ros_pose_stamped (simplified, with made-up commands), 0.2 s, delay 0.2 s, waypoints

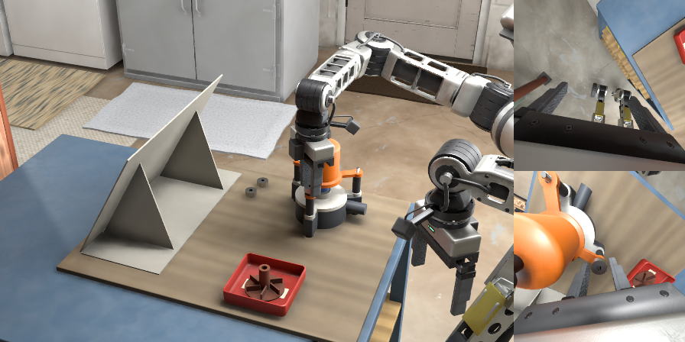R 466 -237 142, 0 0 -100, -8 100 0, 36. L 434 213 233, 0 0 -100, 0 -100 0, 110. Base. Camera 949 947 963, -25 -81 -52, -95 30 -1
right_pose: {position: {x: 0.4658, y: -0.2374, z: 0.1422}, orientation: {x: -0.043, y: 0.999, z: 0.000, w: 0.001}}
right_gripper: {position: 0.0360}
left_pose: {position: {x: 0.4336, y: 0.2125, z: 0.2332}, orientation: {x: 1.000, y: 0.000, z: 0.000, w: 0.000}}
left_gripper: {position: 0.1100}
base: {forward: 0.0000, left: 0.0000, turn_left: 0.000}

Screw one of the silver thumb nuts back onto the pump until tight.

right_pose: {position: {x: 0.4655, y: -0.2371, z: 0.1427}, orientation: {x: -0.042, y: 0.999, z: 0.000, w: 0.001}}
right_gripper: {position: 0.0000}
left_pose: {position: {x: 0.4330, y: 0.2135, z: 0.2334}, orientation: {x: 1.000, y: 0.000, z: 0.000, w: 0.000}}
base: {forward: 0.0004, left: 0.0000, turn_left: -0.001}
